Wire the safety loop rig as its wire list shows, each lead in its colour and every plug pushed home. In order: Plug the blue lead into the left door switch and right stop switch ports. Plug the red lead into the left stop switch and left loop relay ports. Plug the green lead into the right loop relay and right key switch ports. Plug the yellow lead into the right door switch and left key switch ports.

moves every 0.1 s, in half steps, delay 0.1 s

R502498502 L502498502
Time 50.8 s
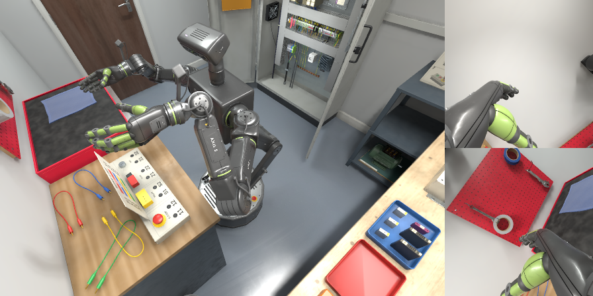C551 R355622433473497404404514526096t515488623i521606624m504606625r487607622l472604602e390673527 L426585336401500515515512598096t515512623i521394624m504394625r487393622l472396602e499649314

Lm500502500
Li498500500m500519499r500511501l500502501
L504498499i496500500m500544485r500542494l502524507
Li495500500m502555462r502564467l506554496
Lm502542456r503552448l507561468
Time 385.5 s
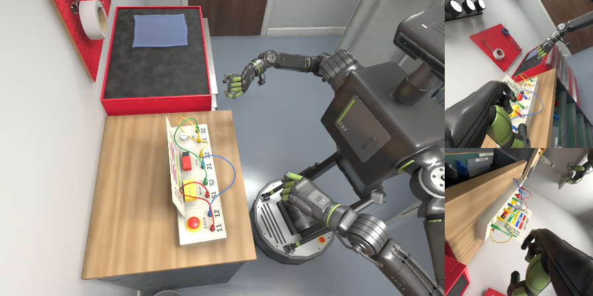C559 R512688435402518493507498400029t516516607i516578607m506543574r490540566l479539559e627694478 L559670316475593529560538430030t516484607i516423608m506457574r490460566l479461559e637658238

hold
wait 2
R502500499
hold
R500502497
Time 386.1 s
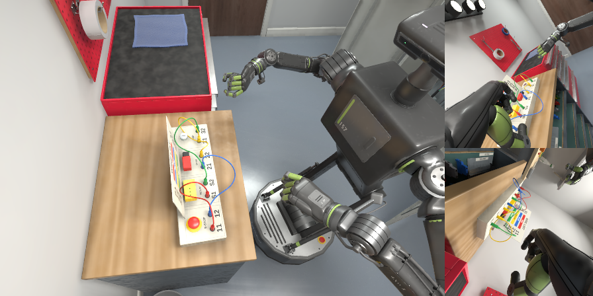C559 R512688436402517492508498400029t516516607i516578607m506543574r490540566l479539559e627695477 L559670316475593529560538430030t516484607i516423608m506457574r490460566l479461559e637658238

hold
hold
hold
hold
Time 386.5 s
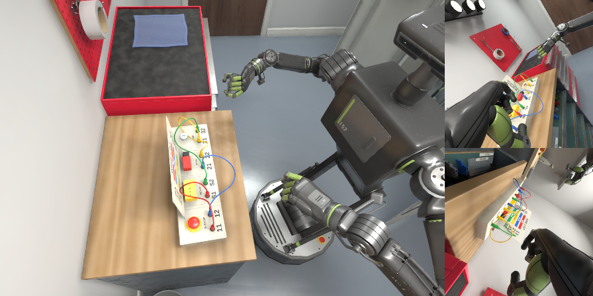C559 R512688436402517492508498400029t516516607i516578607m506543574r490540566l479539559e627695477 L559670316475593529560538430030t516484607i516423608m506457574r490460566l479461559e637658238

hold
hold
hold
hold
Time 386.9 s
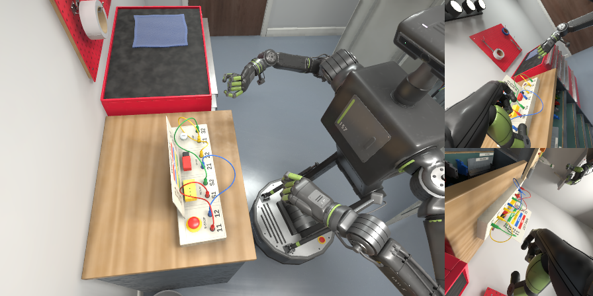C559 R512688436402517492508498400029t516516607i516578607m506543574r490540566l479539559e627695477 L559670316475593529560538430030t516484607i516423608m506457574r490460566l479461559e637658238

hold
hold
hold
hold
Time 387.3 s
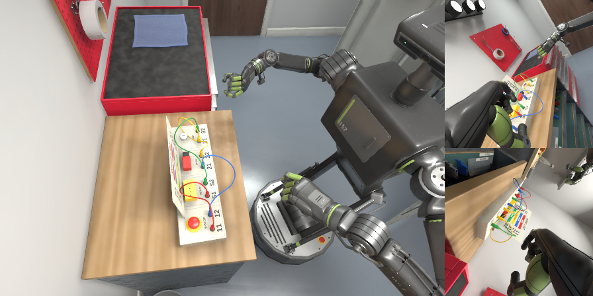C559 R512688436402517492508498400029t516516607i516578607m506543574r490540566l479539559e627695477 L559670316475593529560538430030t516484607i516423608m506457574r490460566l479461559e637658238

done
